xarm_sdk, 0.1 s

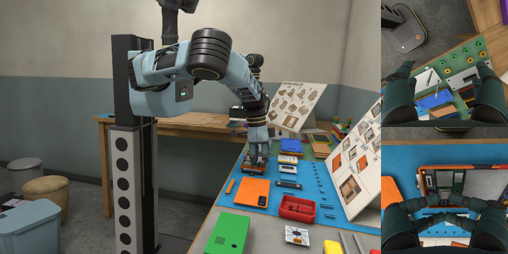R 424 -97 22, 17 0 -98, 0 100 0, 11, tips 19 -13 109, 19 14 109, -19 7 108, -19 -6 108. L 331 370 154, 0 0 -100, 50 87 0, 112, tips 19 66 131, 19 -66 131, -19 -66 131, -19 66 131. Base. Camera 467 -937 321, -32 92 -21, 94 33 1
right.set_servo_cartesian([424.0, -96.7, 22.3, -180.0, 10.0, 179.7])
right.set_gripper_position(86)
right.move_thumb(18.6, -13.4, 109.0)
right.move_index(18.6, 14.1, 109.2)
right.move_middle(-18.6, 6.5, 108.0)
right.move_ring(-18.6, -6.3, 107.9)
left.set_servo_cartesian([331.2, 369.7, 153.9, -179.8, 0.0, 150.1])
left.set_gripper_position(850)
left.move_thumb(18.6, 66.1, 131.1)
left.move_index(18.6, -66.0, 131.1)
left.move_middle(-18.6, -66.0, 131.1)
left.move_ring(-18.6, 66.1, 131.1)
base.move(0.0, 0.0, 0.0)

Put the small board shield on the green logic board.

right.set_servo_cartesian([424.8, -96.0, 16.9, -180.0, 10.0, 179.8])
right.set_gripper_position(0)
right.move_thumb(18.6, -9.8, 106.9)
right.move_index(18.6, 8.9, 106.0)
right.move_middle(-18.6, 4.3, 106.5)
right.move_ring(-18.6, -4.1, 106.5)
left.set_servo_cartesian([331.2, 369.7, 153.9, -179.9, 0.0, 150.1])
left.move_index(18.6, -66.1, 131.1)
left.move_middle(-18.6, -66.1, 131.0)
left.move_ring(-18.6, 66.1, 131.0)
